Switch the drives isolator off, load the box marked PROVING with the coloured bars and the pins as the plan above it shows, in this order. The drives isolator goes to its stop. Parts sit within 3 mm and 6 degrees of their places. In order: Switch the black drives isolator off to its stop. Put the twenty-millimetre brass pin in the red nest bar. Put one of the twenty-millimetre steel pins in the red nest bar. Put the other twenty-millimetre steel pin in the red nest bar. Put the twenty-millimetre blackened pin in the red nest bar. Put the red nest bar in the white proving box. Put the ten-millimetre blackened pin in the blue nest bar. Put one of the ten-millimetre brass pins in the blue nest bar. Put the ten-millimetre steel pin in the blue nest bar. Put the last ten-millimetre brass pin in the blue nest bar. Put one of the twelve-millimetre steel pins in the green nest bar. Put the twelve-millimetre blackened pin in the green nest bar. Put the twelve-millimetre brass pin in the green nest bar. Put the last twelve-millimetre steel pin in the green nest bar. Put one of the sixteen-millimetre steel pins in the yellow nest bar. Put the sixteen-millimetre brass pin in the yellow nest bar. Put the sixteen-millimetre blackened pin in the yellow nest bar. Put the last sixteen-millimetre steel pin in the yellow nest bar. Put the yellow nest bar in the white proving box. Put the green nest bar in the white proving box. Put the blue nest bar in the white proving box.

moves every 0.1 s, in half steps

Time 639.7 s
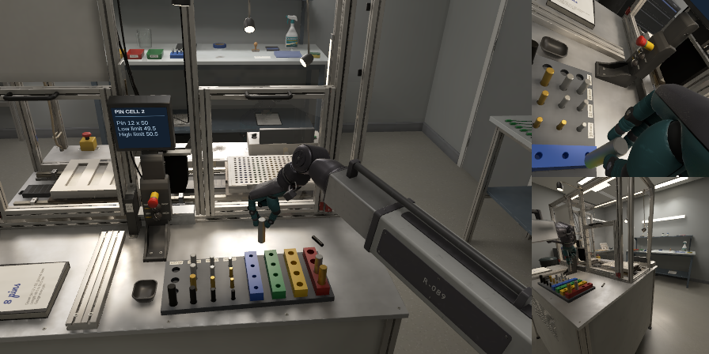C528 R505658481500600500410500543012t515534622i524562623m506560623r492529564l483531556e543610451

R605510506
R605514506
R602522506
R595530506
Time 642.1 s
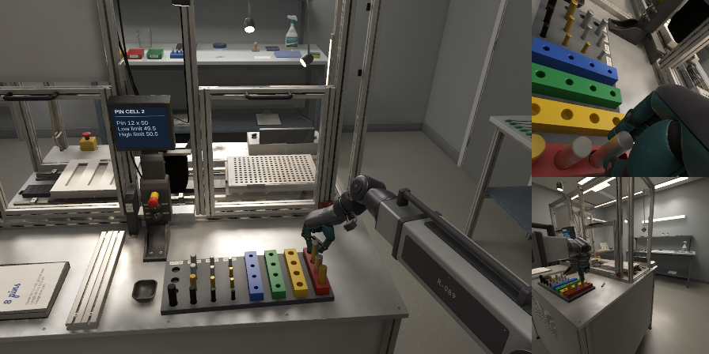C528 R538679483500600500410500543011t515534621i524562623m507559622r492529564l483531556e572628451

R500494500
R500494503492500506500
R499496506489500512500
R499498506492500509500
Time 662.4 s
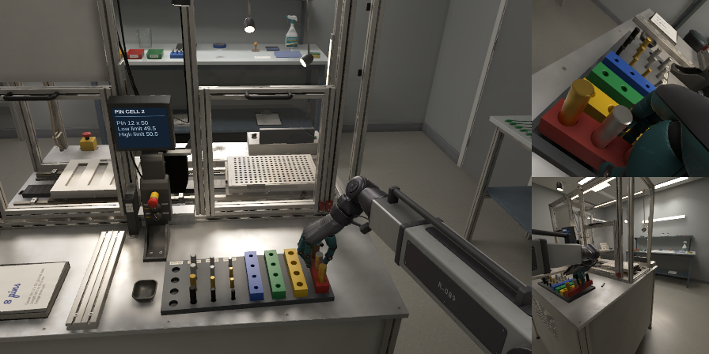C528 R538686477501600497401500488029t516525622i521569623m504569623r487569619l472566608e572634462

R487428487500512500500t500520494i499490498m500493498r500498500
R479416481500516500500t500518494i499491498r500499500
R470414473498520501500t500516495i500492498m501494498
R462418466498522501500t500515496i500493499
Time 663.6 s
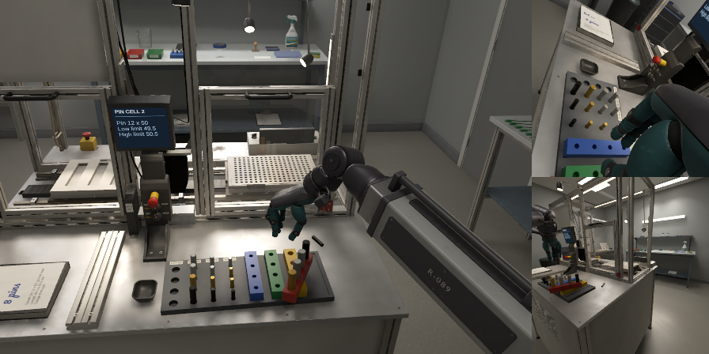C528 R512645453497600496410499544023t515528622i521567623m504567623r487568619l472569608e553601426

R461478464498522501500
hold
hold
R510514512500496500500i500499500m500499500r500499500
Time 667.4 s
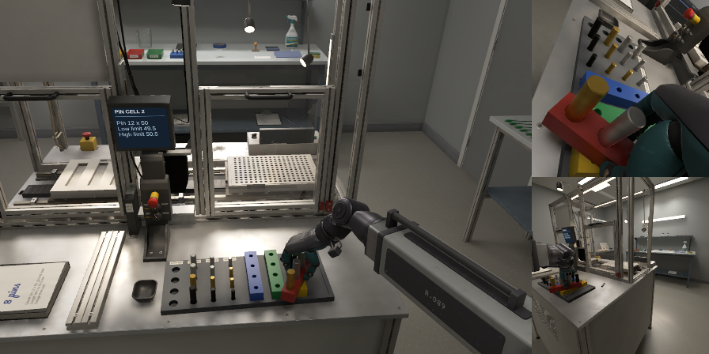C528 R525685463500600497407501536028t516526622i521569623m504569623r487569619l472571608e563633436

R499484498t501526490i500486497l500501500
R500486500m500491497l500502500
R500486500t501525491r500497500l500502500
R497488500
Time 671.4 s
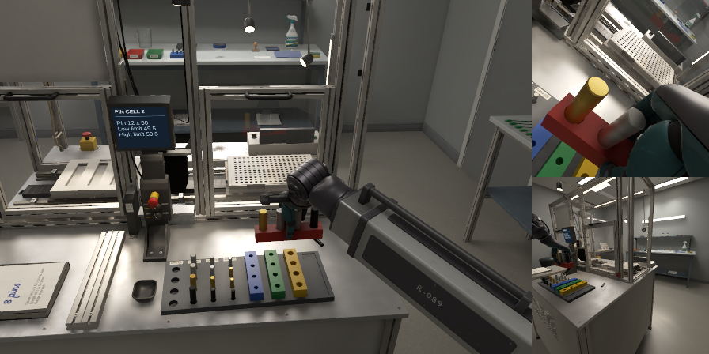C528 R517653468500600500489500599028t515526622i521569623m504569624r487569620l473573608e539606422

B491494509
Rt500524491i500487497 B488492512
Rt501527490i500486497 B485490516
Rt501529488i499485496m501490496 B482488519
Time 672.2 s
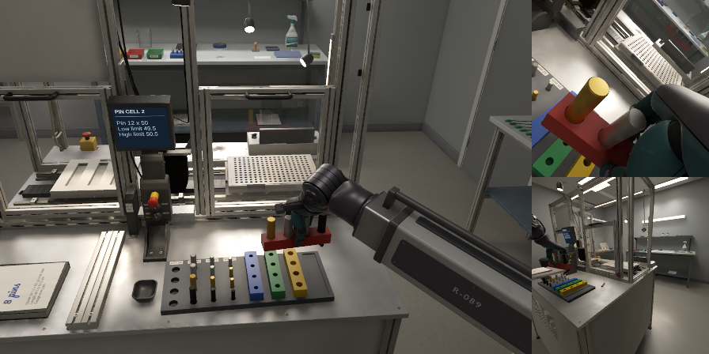C528 R521653460500600500477500597028t515526622i520569623m505569623r487569619l473573608e548607418

Rt502532486 B467478534
Rr501495499 B465477537
B463475539
Rt501530487r501496499 B460473542
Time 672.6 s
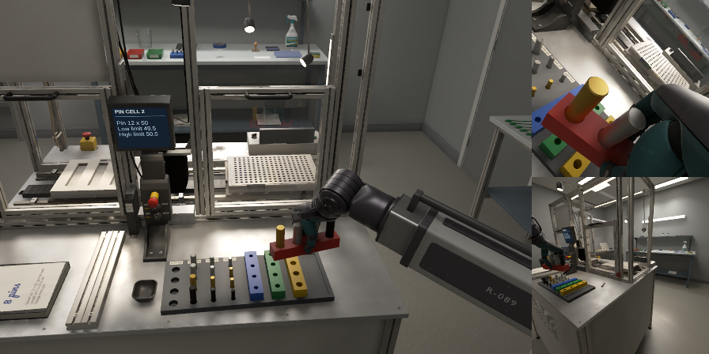C528 R527653454501600500466500594028t515526622i521569623m504569623r488569619l473573608e558606415

B458471545
B456469547
Rt501529488i499485496 B454468549
B452467551
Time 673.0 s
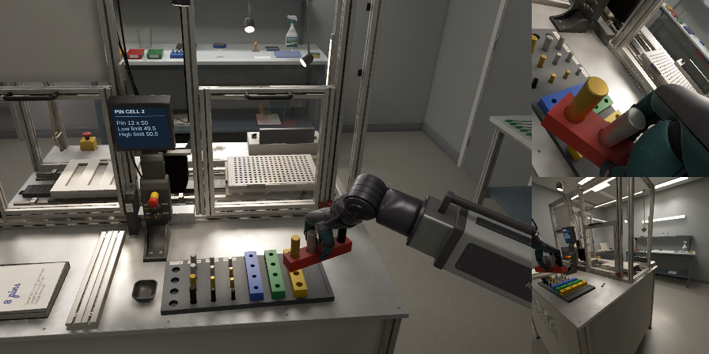C528 R533653447501600500454500589028t515526622i521569623m504569623r488569619l473573608e570607413

B451466552
B449464554
B448463556
B446462557
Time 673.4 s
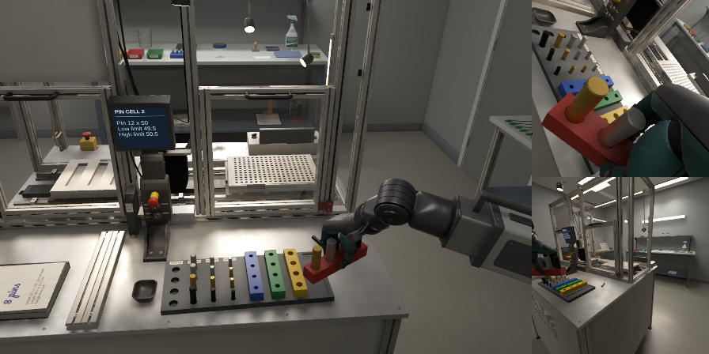C528 R542653441500600500440500580028t515526622i520569623m504569623r488569619l473573608e585607412

R497496500499500498500 B445462559
R500494500 B444461560
B444460560
Rt501530487i500484496 B443459561
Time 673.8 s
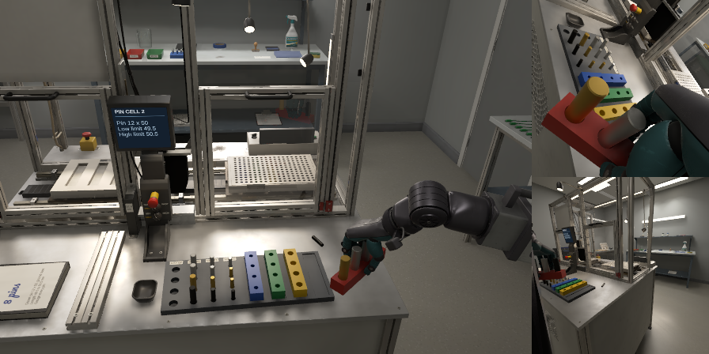C528 R556653434501600500425501567028t515526622i520569623m504569623r488569619l473573608e600606415

B442459562
B442459562
B442459562
R497496500 B442459563
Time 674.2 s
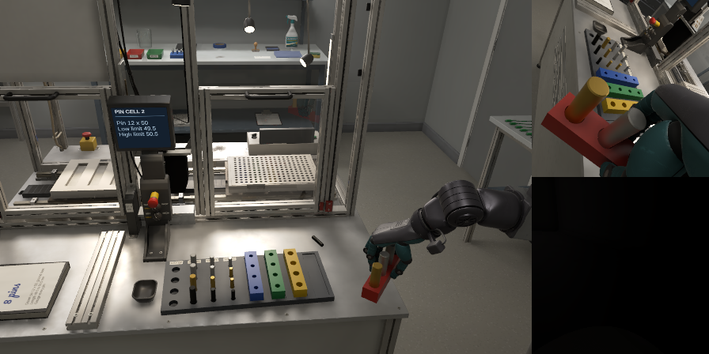C528 R569653431501600500414501551028t515526622i521569623m504569623r488569619l473573608e616606420

B442459562
B442459562
B443459562
B443460561
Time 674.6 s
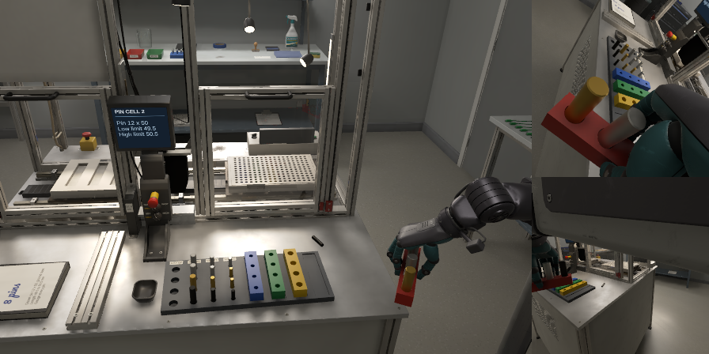C528 R580653430501600500407501536028t515526622i521569623m504569623r488569619l473573608e631606428

B444460559
B445461558
B446462558
B447463557
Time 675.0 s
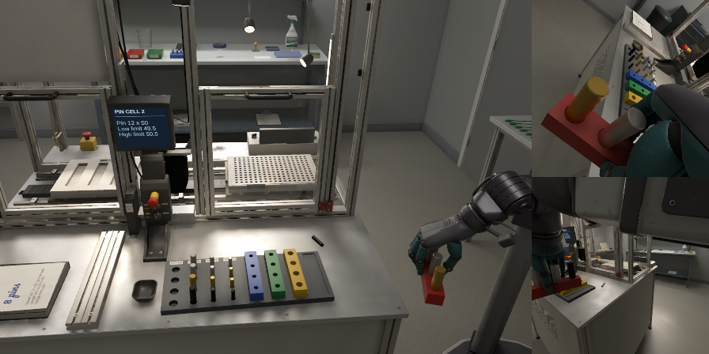C528 R594653431501600500401501517028t515526622i521569623m504569623r488569619l473573608e643606439

B449464555
B451465553
B452466551
B453468549
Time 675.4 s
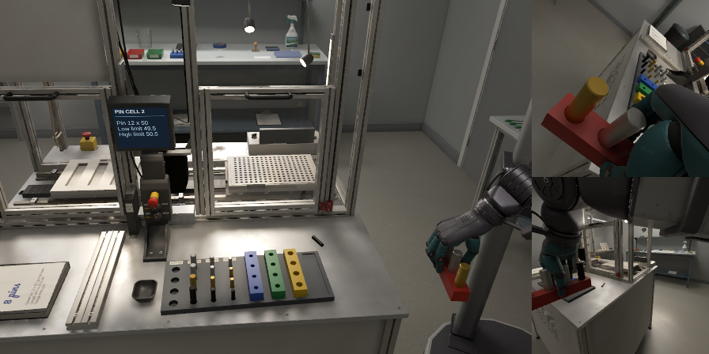C528 R605653435501600501400501501028t515526622i521569623m504569623r488569619l473573608e652606450

B455470547
B458471545
B460472543
B462474540
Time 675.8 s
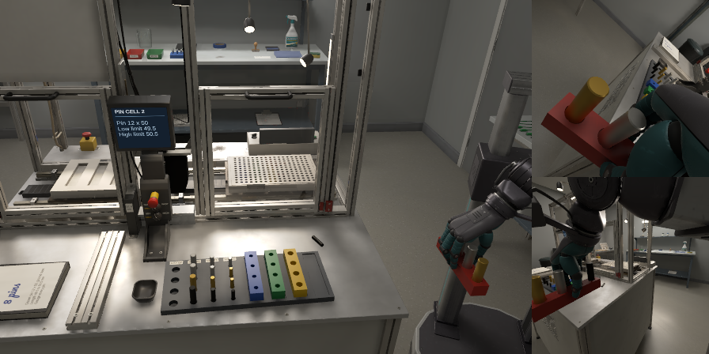C528 R614653439501600501401501488028t515526622i521569623m504569623r488569619l473573608e658606460

B464476537
B467478535
B470480532
B473481529
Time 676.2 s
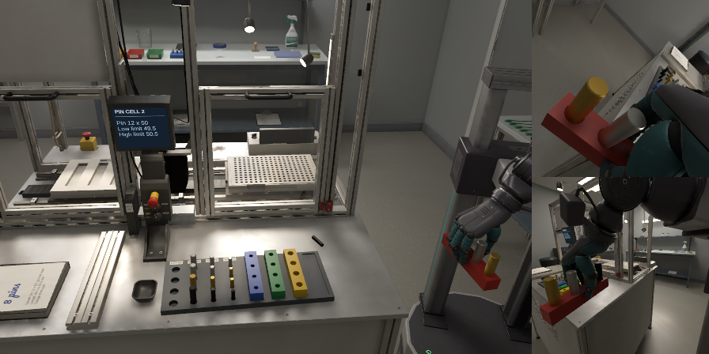C528 R620653443501600501403501478028t515526622i521569623m504569623r488569619l473573608e662606469

B475483526
B478486523
B481488520
B484489517
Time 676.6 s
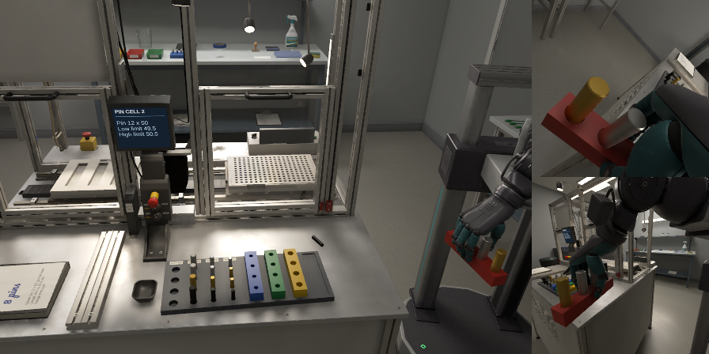C528 R623653445501600501404501472028t515526622i521569623m504569623r488569619l473573608e664606475

B487491514
B490494510
B493496507
B496498504
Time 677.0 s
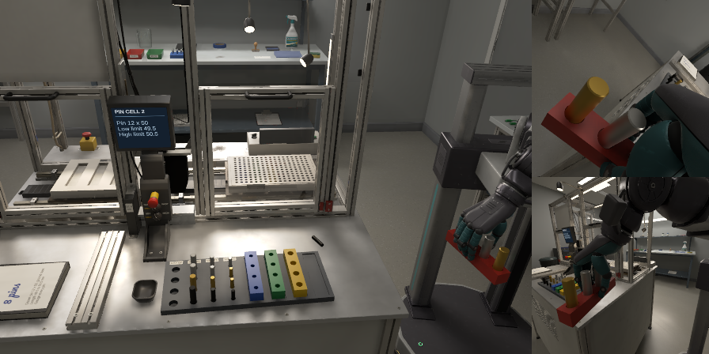C528 R625653447501600501405501468028t515526622i521569623m504569623r488569619l473573608e665606478

hold
hold
hold
hold
hold
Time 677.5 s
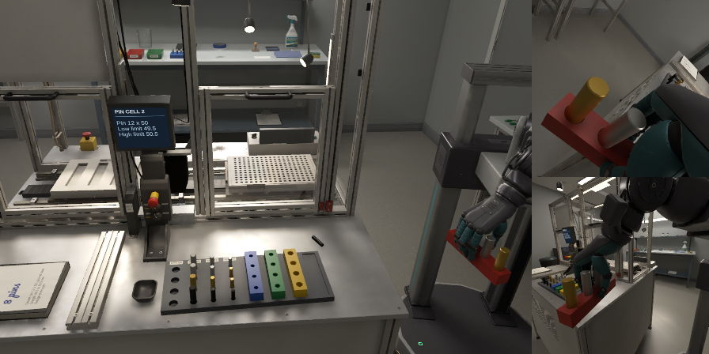C528 R625653447501600501405501468028t515526622i521569623m504569623r488569619l473573608e665606478

B498500500
B495499501
B491499502
B487498503
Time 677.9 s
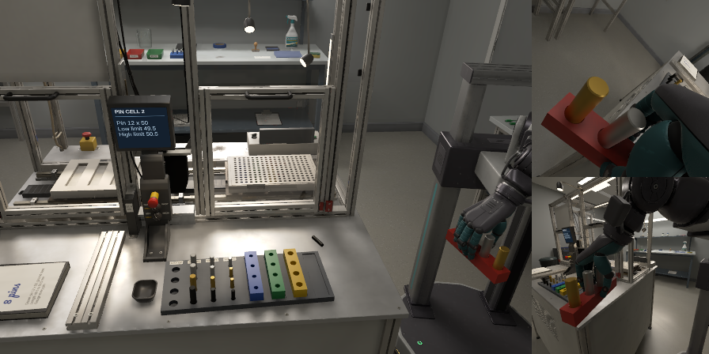C528 R626653448501600501405501468028t515526622i521569623m504569623r488569619l473573608e665606480

B483498503
B479497504
B476497505
B472496505
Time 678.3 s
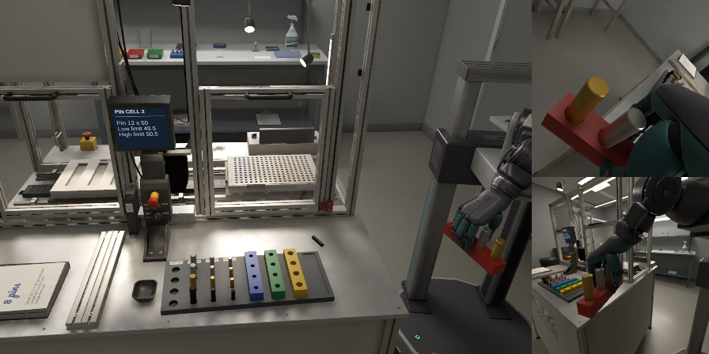C528 R627653456501600501406501467028t515526622i521569623m504569623r488569619l473573608e666606488

B468496506
B465495507
B462495507
B458494508
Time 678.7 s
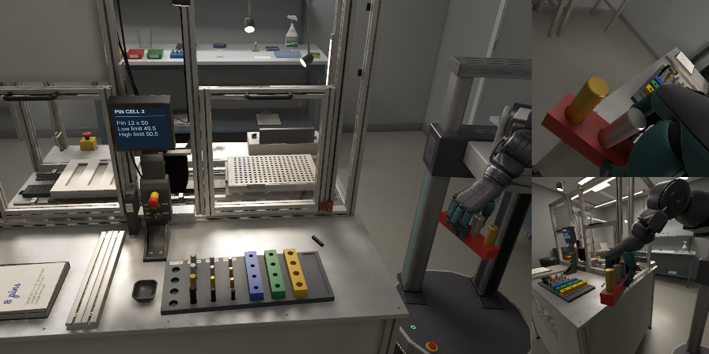C528 R629653469501600501406501465028t515526622i521569623m504569623r488569619l473573608e667606502

B455494508
B452493509
B449493510
B446493510
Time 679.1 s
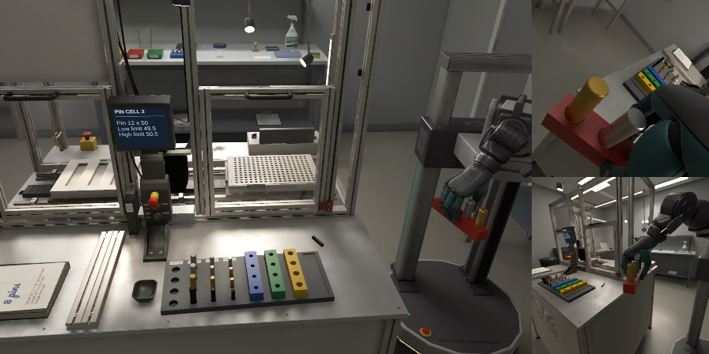C528 R631653487501600501407501462028t515526622i521569623m504569623r488569619l473573608e668606521

B443492510
B441491511
B439491512
B437491512
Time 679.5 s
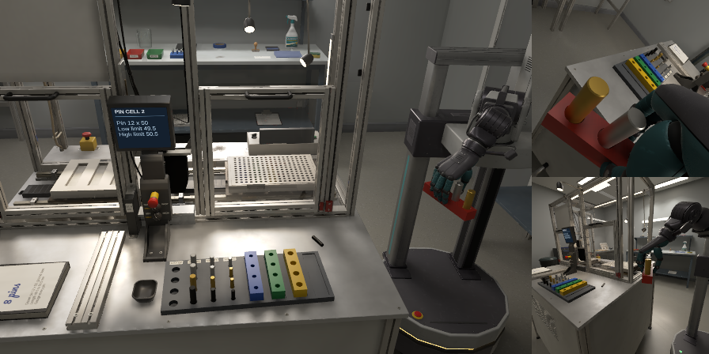C528 R632653510501600501409501459028t515526622i521569623m504569623r488569619l473573608e669606545

B434491512
B432491513
B431490513
B430490513
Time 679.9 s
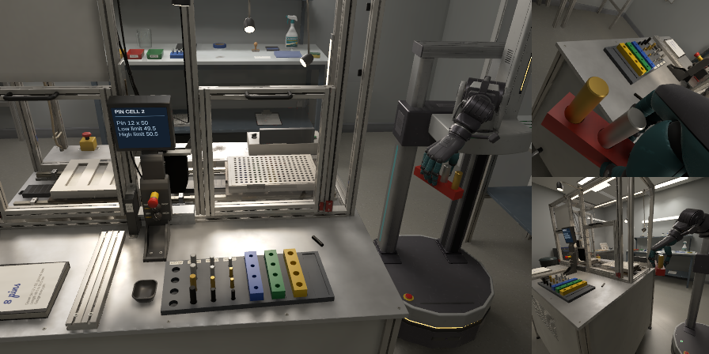C528 R634653533501600501410501456028t515526622i521569623m504569623r488569619l473573608e669606573

B429490514
B427489514
B426489514
Rt501530488r499495499 B426490514
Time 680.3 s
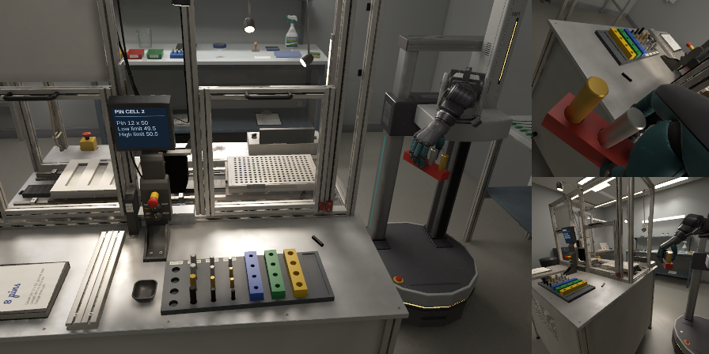C528 R634653564501600501412501452028t515526622i521569623m504569623r488569619l473573608e667606602

B425489514
B425489514
B425489515
B424489515
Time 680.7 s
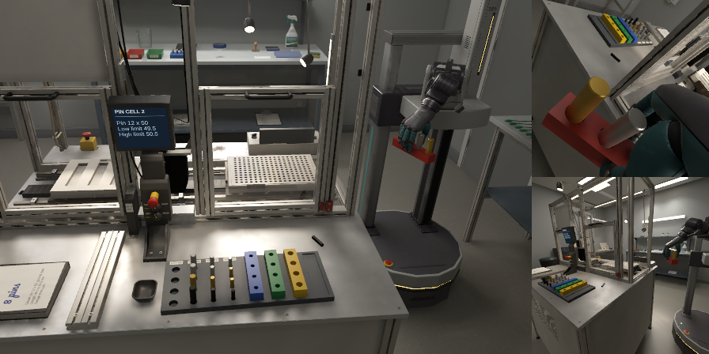C528 R633653593501600501414501448028t515526622i521569623m504569623r486569619l472573608e665606632

Rt500529488i500485497m500490497 B425489514
B426490514
B426490514
Rt500528489 B427489514
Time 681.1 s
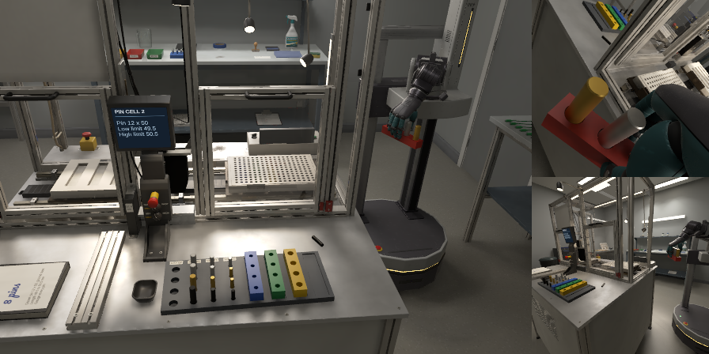C528 R631653618501600501416501445028t515526622i521569623m504569623r486569620l472573608e661606663

Rt500526490i500486497 B428489514
Rt500525490i500487497m501490497 B429490513
Rt500524491m501491497 B431491513
Ri500488497 B433491513
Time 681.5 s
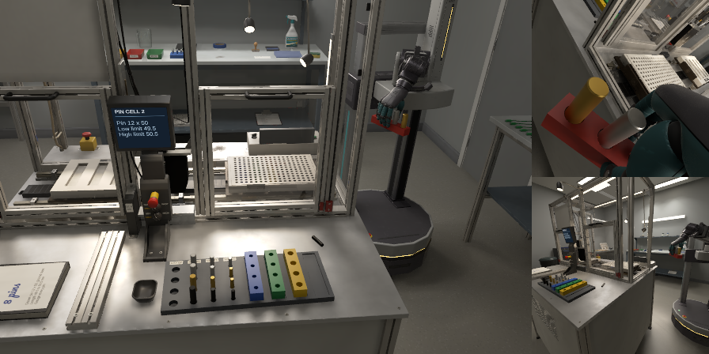C528 R627653649500600501419501441028t515526622i521569623m504569623r486569620l472573608e656606691

B434490512
B436491512
Rt500526490i500487497 B438491512
Rt501528489i500486497m500490496 B441492511
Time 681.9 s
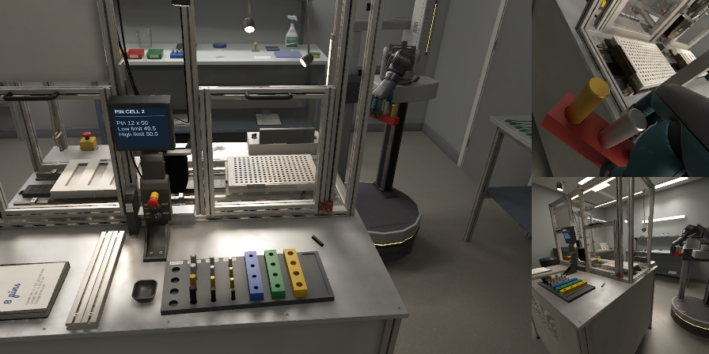C528 R623653674500600501421501438028t515526622i522569623m504569623r486569620l472573608e650606717

Rt501529488 B444492511
B446492510
Rr501494498 B448493509
Ri499485497 B452494509
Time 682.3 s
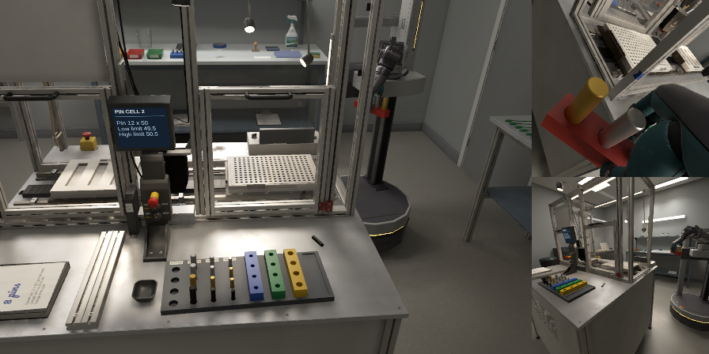C528 R619653695500600501423501436028t515526622i522569623m504569623r487569619l472573608e645606738

B455494509
B458494508
Rt501528489r500496499 B461494508
B464495507
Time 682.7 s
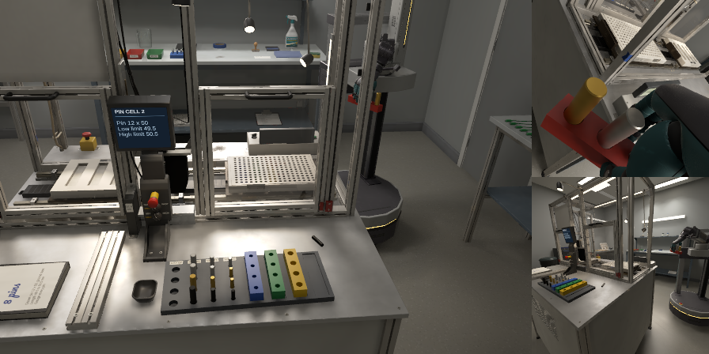C528 R616653711500600501425501434028t515526622i521569623m504569623r487569619l472573608e640606755

Rt501526490i499487497m500491497 B468496506
B472496505
Rt500525490 B475496505
Rt500525491m501491497 B478497504
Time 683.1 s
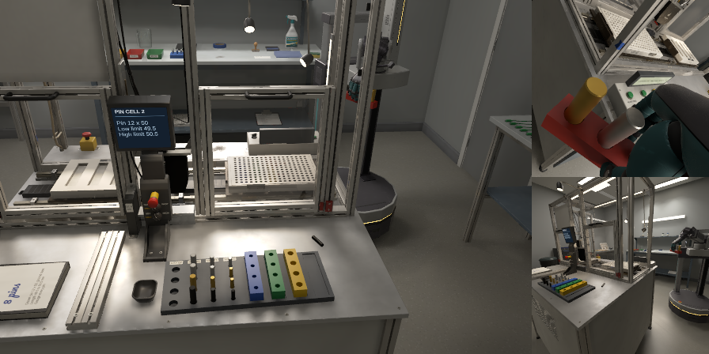C528 R613653722500600501426501433028t515526622i521569623m504569623r487569619l472573608e637606766

B482498503
B487498503
B491499502
B494500501
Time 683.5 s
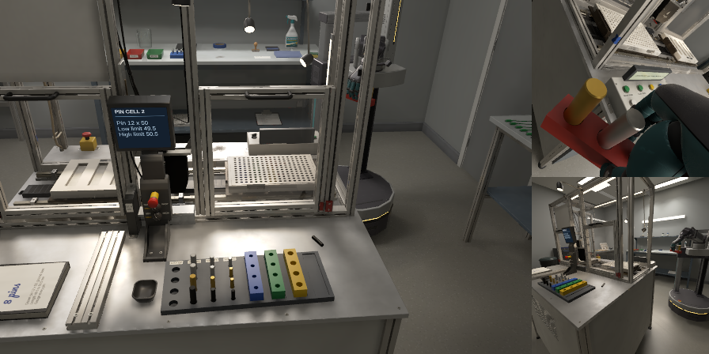C528 R611653727500600501426501432028t514525622i521569623m504569623r487569619l472573608e635606772

B497499500
B499497500
Rt501526490r501496499 B500495501
B500491501
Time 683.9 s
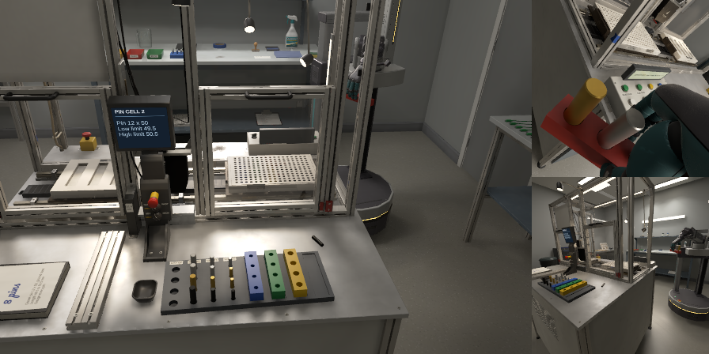C528 R611653727500600501427501432028t514525622i521569623m504569623r487569619l472573608e634606772

B499487501
B498484502
Rt501527489 B498480503
B498476503
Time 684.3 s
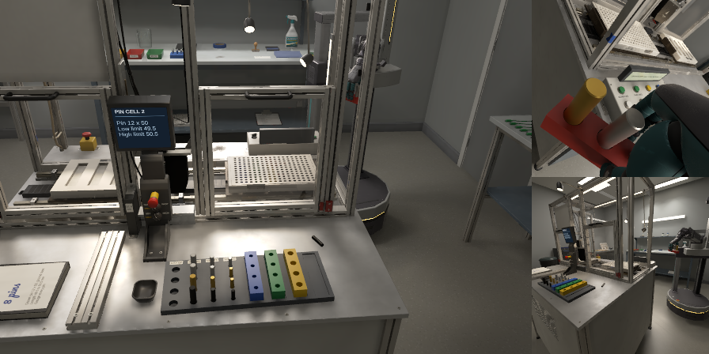C528 R605653726500600501427501432028t514525622i521569623m504569623r487569619l472573608e628606771

B498473503
B497470504
B497466504
B497463504
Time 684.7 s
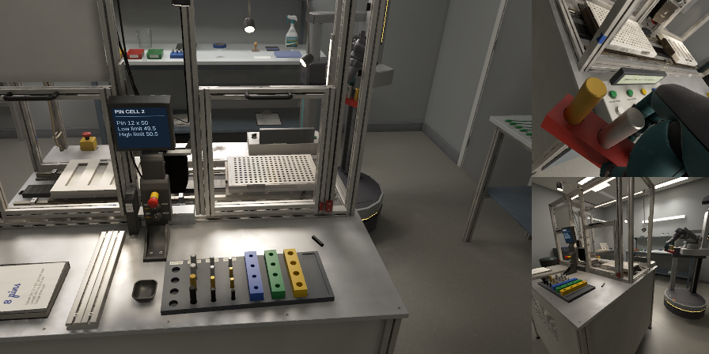C528 R594653722500600501428501431028t515526622i521569623m504569623r487569619l472573608e616606767

B496460505
B496457506
B496454506
B495451506
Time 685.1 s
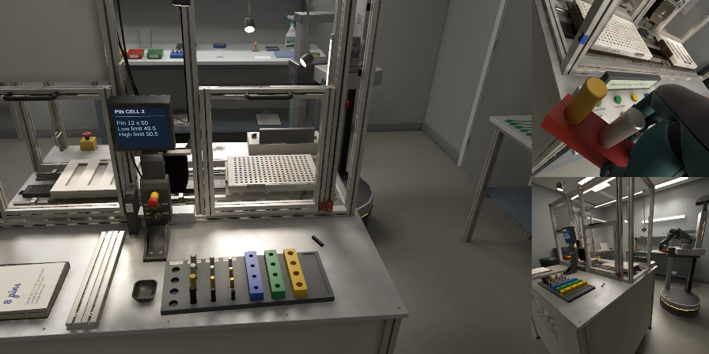C528 R580653718500600501429501430028t515526622i521569623m504569623r487569619l472573608e600606762

B495448506
B495446506
B495444507
B495442508
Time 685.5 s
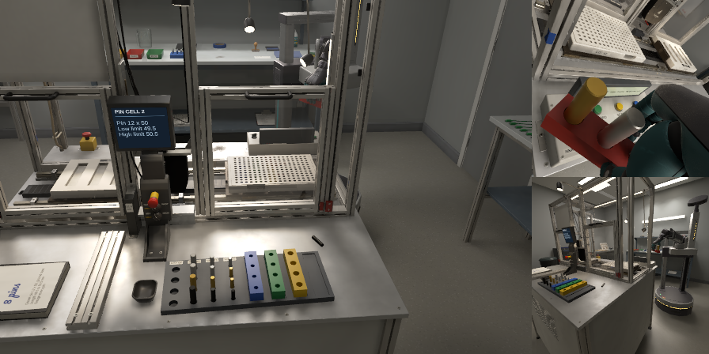C528 R559653710500600501430501428028t515526622i521569623m504569623r487569619l472573608e579606756

B495440507
B494438507
B494437508
B494436508
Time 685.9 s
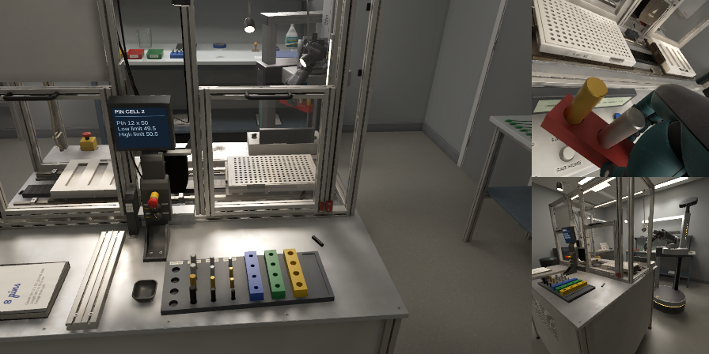C528 R536653702500600501432501427028t515526622i521569623m504569623r487569619l472573608e556606748

B494434508
B494433508
B494432509
B494432509
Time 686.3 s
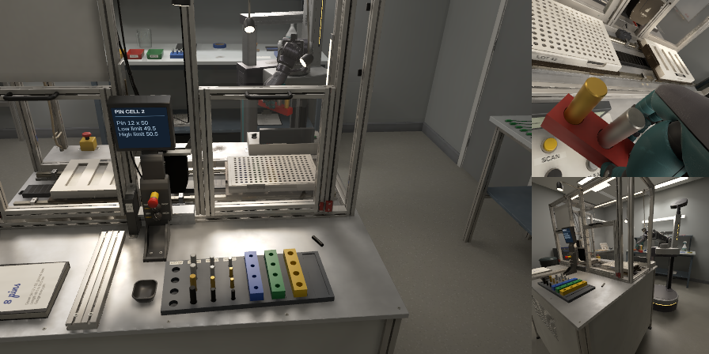C528 R515653693500600501434501425028t515526622i521569623m504569623r487569619l472573608e531606739

B494431508
B494431508
B494431509
B494432509
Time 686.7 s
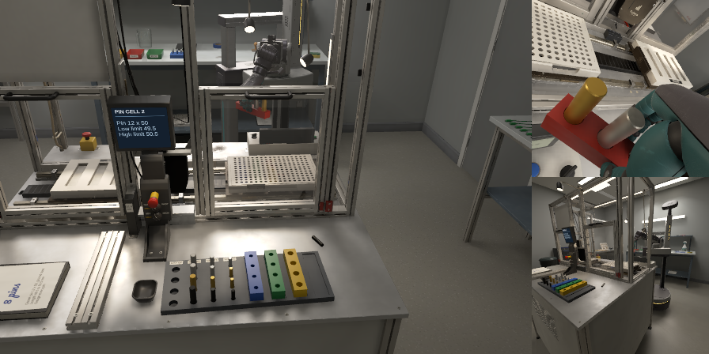C528 R488653682500600501436501423028t515526622i521569623m504569623r487569619l472573608e506606729

B494432508
Rt502527490i500486497 B493432508
B493433508
B494434508
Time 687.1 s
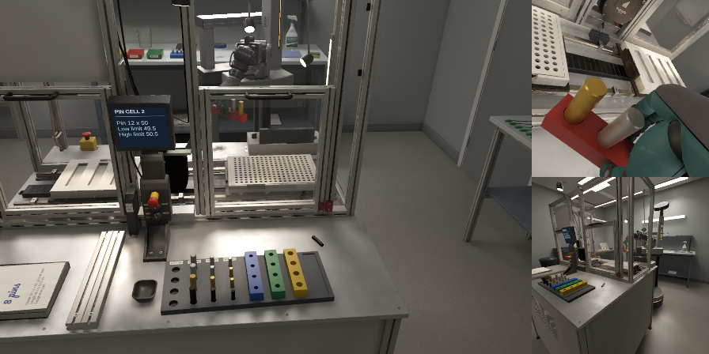C528 R464653671500600501438501422028t515526622i521569623m504569623r487569619l472573608e481606719

B495435508
B495437508
B494438508
B494440507
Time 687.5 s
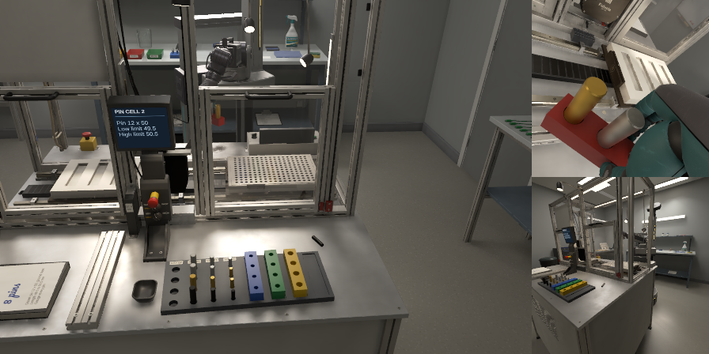C528 R445653661500600501439501420028t515526622i521569623m504569623r487569619l472573608e458606708

B495442507
Rt501526490 B495444507
B495446507
B495449506
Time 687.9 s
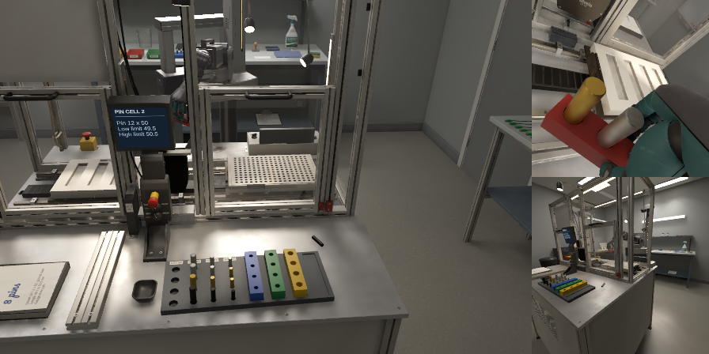C528 R425653651500600501441501419028t515526622i521569623m504569623r487569619l472573608e437606699

B495451506
B496454506
B496457505
B496460505
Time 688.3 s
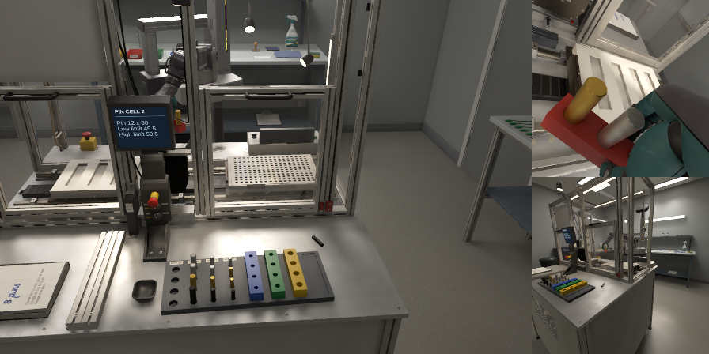C528 R407653641500600501443501418028t515526622i521569623m504569623r487569619l472573608e421606690

B497463505
B497466504
B497469504
B497473503
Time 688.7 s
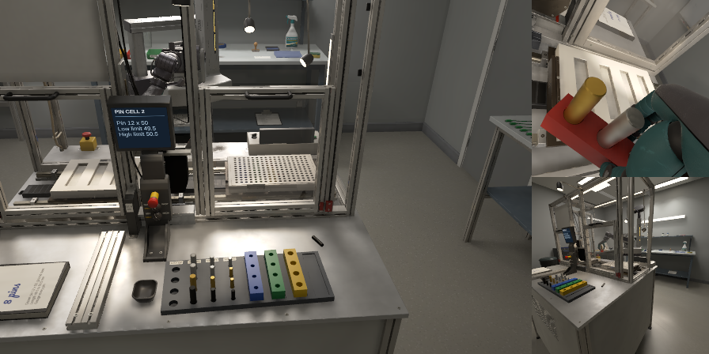C528 R397653635500600501444501417028t515526622i521569623m504569623r487569619l472573608e408606684

B498476503
B498480503
B498483502
B499487501
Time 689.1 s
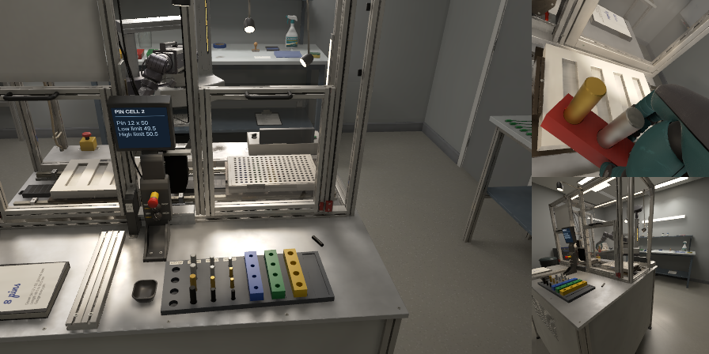C528 R389653631500600501444501417028t515526622i521569623m504569623r487569619l472573608e401606680

B499491501
B500494501
hold
hold
